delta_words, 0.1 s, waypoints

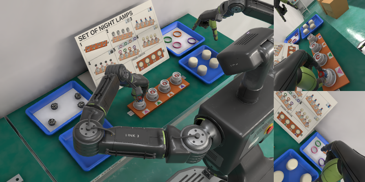R 312 935 1191, 0 100 -1, -78 1 62, 72, tips 15 -12 123, 15 106 124, 6 43 74, -10 40 66, -21 39 60. L 17 1035 891, 0 100 -1, -74 -1 -67, 6, tips 15 -31 124, 16 -60 125, 7 -45 62, -10 -42 56, -22 -41 51. Base. Camera 1106, 0 75 67, 100 0 0

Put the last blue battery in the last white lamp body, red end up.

R right 0 tipaway 1 close 1t500500500i500500500m500500500r500499500l501499501 L up 1 ccw 1 open 3t500503500i500497500m500501501r500500500l501501501 B500500500
